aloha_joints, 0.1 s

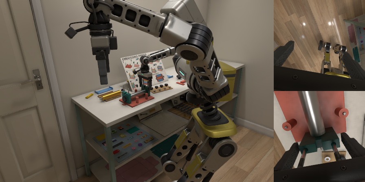R joints 73 111 -86 121 -91 77 -25, 245 -477 79, 0 0 -100, 57 -82 0, 94. L joints -33 146 50 59 130 -111 16, 458 316 442, 0 0 -100, 0 -100 0, 110. Torso joints 371. Base. Camera 398 914 622, -6 -92 -38, -100 8 -5
[-0.575, 2.556, 0.866, 1.023, 2.267, -1.944, 0.278, 1.00, 1.272, 1.943, -1.493, 2.115, -1.585, 1.342, -0.434, 0.86, 0.371, 0.000, 0.000, 0.000]

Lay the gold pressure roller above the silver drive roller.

[-0.575, 2.556, 0.866, 1.024, 2.267, -1.944, 0.278, 1.00, 1.288, 1.958, -1.424, 2.123, -1.543, 1.416, -0.442, 0.86, 0.371, 0.000, 0.000, 0.000]
